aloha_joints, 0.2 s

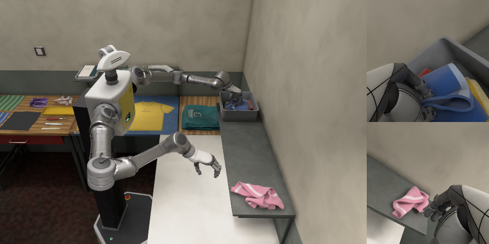R joints 57 88 -63 132 42 -59 75, 615 -336 496, 18 0 -98, 98 1 18, 59, tips 12 13 134, 24 88 136, 6 89 135, -11 89 131. L joints 41 56 -31 93 44 -73 42, 740 429 393, 0 0 -100, -99 -16 0, 2, tips 18 -44 132, 26 -61 135, 6 -62 135, -11 -57 132. Torso joints 942. Base. Camera 649 -1256 1485, -13 79 -61, 99 16 0
[0.713, 0.982, -0.540, 1.621, 0.761, -1.278, 0.727, 0.02, 0.018, -0.044, 0.132, 0.026, -0.061, 0.135, 0.006, -0.062, 0.135, -0.011, -0.057, 0.132, 1.001, 1.534, -1.102, 2.302, 0.734, -1.027, 1.309, 0.57, 0.012, 0.013, 0.134, 0.024, 0.088, 0.136, 0.006, 0.089, 0.135, -0.011, 0.089, 0.131, 0.942, 0.000, 0.000, 0.000]

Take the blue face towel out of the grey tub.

[0.732, 0.986, -0.545, 1.611, 0.775, -1.282, 0.722, 0.00, 0.021, -0.070, 0.120, 0.022, -0.045, 0.128, 0.006, -0.052, 0.131, -0.011, -0.056, 0.131, 1.000, 1.534, -1.102, 2.301, 0.733, -1.026, 1.309, 0.57, 0.012, 0.013, 0.134, 0.024, 0.088, 0.136, 0.006, 0.089, 0.135, -0.011, 0.089, 0.131, 0.943, 0.000, 0.000, 0.000]
